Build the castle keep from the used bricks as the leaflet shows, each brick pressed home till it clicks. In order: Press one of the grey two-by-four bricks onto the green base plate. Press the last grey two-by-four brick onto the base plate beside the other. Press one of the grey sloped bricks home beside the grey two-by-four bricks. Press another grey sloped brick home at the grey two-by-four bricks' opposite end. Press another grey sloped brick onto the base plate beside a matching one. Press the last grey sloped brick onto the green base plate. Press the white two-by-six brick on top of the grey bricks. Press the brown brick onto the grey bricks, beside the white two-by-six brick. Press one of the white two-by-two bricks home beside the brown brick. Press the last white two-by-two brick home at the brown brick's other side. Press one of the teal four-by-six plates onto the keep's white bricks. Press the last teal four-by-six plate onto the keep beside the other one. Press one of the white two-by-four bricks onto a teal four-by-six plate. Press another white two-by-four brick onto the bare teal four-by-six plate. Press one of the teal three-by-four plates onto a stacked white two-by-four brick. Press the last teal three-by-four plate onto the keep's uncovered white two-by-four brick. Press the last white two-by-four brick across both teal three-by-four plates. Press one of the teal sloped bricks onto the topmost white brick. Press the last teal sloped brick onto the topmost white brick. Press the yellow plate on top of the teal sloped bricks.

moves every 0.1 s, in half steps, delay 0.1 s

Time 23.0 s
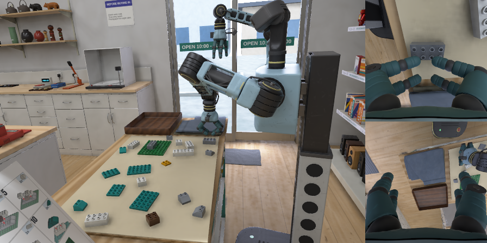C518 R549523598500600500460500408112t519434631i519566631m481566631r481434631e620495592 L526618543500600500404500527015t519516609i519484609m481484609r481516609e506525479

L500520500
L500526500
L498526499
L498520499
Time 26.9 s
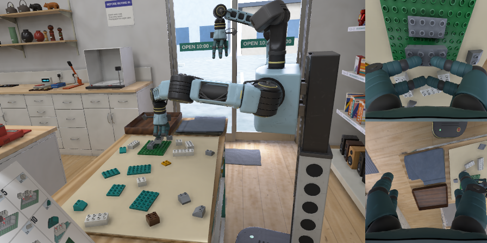C518 R549523598500600500460500408112t519434631i519566631m481566631r481434631e620495592 L465614531501600501520499598012t519514609i519486609m481493605r481507605e495541461

Lt500495496i500508494m500500501r500500501
Lt500497498i500506496m500498502r500502502
L503500497500500500500i500505497m500497502r500503502
hold
hold
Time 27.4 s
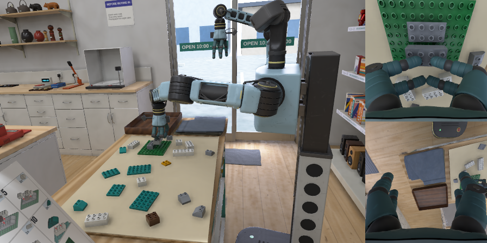C518 R549523598500600500460500408112t519434631i519566631m481566631r481434631e620495592 L465615531500600501521499598012t519514609i519486610m481491607r481509607e495541462

L501502498497500501500
L498508499495502502500
L500512500495502502500
L500516500
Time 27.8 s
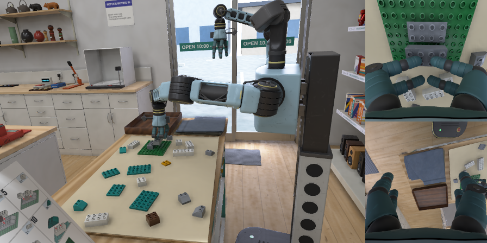C518 R549523598500600500460500408112t519434631i519566631m481566631r481434631e620495592 L465616531500600499521501598012t519514609i519486610m481490607r481510607e495542463

L501518498499500502500
L499518497e502504510
L499516497
L501512498
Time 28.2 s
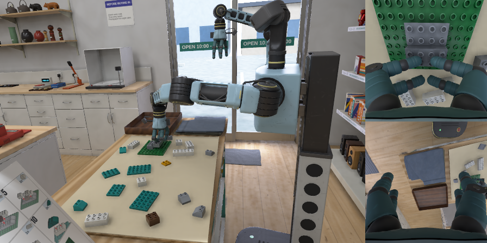C518 R549523598500600500460500408112t519434631i519566631m481566631r481434631e620495592 L465619531499600498522502598012t519514609i519486610m481490607r481510607e495543464

L501508498
L501506498503500499500
L501506498
L502506496504500500500
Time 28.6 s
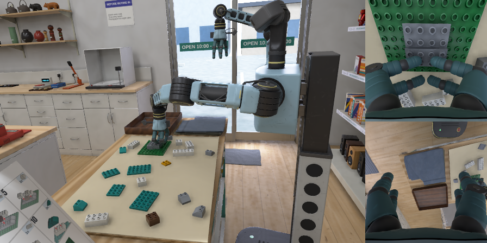C518 R549523598500600500460500408112t519434631i519566631m481566631r481434631e620496592 L464621531499600499522502598012t519514609i519486610m481490607r481510607e495543465

L502510496
L502514496m500501500
L502520496i500506496m500501499r500499499
L503526495t500496498i500507496m500502499r500498499
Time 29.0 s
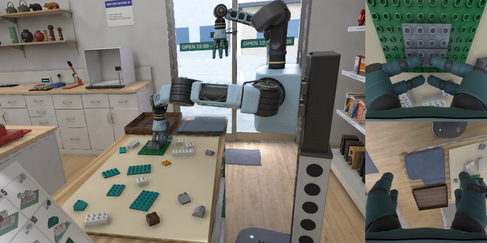C518 R549523598500600500460500408112t519434631i519566631m481566631r481434631e620495592 L464621531498600500522500598012t519514608i519486608m481491607r481510607e495544464

L503530495i500508496m500502498r500497498
L503530495t500495498m500503498r500497498
L503526495t500494498i500509496m500503498r500497498
L503526495i500509497
